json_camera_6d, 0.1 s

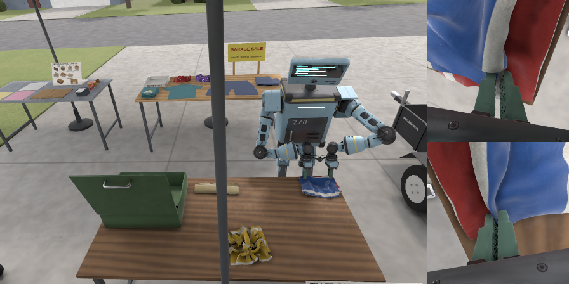R 627 241 1781, 0 97 25, -5 25 -97, 3. L 798 239 1774, 3 97 26, 11 -26 96, 8. Base. Camera 1265, -5 -83 -56
{"right": {"position": [0.627, 0.241, 1.781], "rotation": [0.999, 0.014, -0.045, -0.047, 0.247, -0.968], "gripper": 0.003}, "left": {"position": [0.798, 0.239, 1.774], "rotation": [-0.994, 0.003, 0.112, 0.108, -0.258, 0.960], "gripper": 0.008}, "base": [0.000, 0.000, 0.000]}

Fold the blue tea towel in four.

{"right": {"position": [0.628, 0.239, 1.789], "rotation": [0.999, 0.022, -0.049, -0.053, 0.262, -0.964], "gripper": 0.000}, "left": {"position": [0.800, 0.239, 1.782], "rotation": [-0.993, 0.006, 0.114, 0.109, -0.261, 0.959], "gripper": 0.005}, "base": [0.000, 0.000, 0.000]}
